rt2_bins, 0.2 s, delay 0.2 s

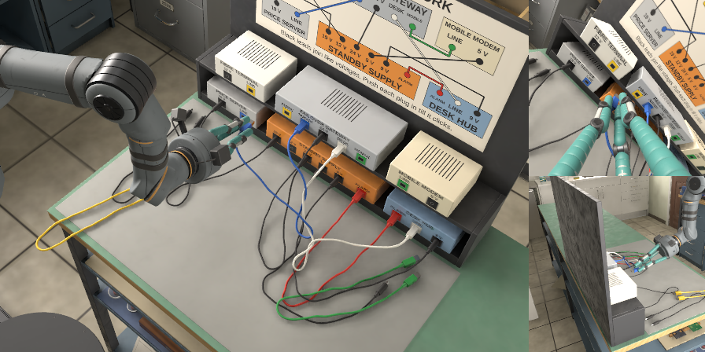R 603 -257 149, 94 5 -33, 33 2 94, 16. Base. Camera -145 -877 1257, 49 36 -80, 63 -77 4

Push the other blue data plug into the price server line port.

0 133 148 105 127 129 123 254 128 128 128
